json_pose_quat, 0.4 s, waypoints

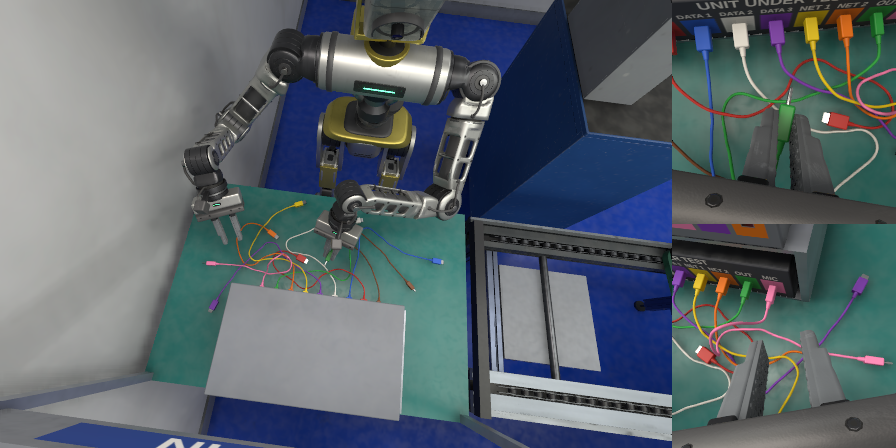R 451 -315 193, 58 27 -77, 42 -91 0, 27. L 443 -59 141, 43 -13 -89, -30 -95 -1, 11. Base. Camera 666 -43 971, -35 -1 -94, -14 99 4
{"right": {"position": [0.451, -0.315, 0.193], "rotation": [0.074, -0.917, -0.204, -0.334], "gripper": 0.027}, "left": {"position": [0.443, -0.059, 0.141], "rotation": [0.033, 0.961, -0.150, 0.231], "gripper": 0.011}, "base": [0.000, 0.000, 0.000]}

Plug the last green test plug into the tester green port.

{"left": {"position": [0.502, -0.073, 0.195], "rotation": [0.000, 0.970, -0.012, 0.241], "gripper": 0.000}, "base": [-0.001, 0.000, -0.001]}
